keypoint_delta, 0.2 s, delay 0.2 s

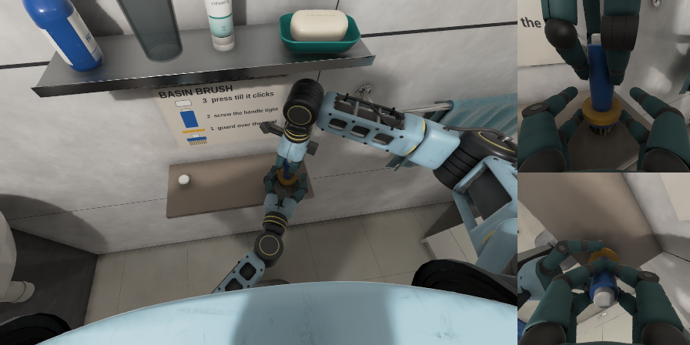R 84 511 326, 0 100 0, 47 0 88, 0, tips 20 -5 128, 19 7 129, -19 10 129, -19 -8 129. L 84 559 317, 29 13 95, 96 0 -29, 70, tips 19 43 131, 19 -43 132, -19 -33 134, -19 28 131. Base. Camera 1504, 0 86 51, 100 0 0

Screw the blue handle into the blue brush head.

R500501501500499500499499500t499507496i500484491m500482490r500517490 L500501501504499499495499501t500500500i500500500m500517497r500488498 B500500500
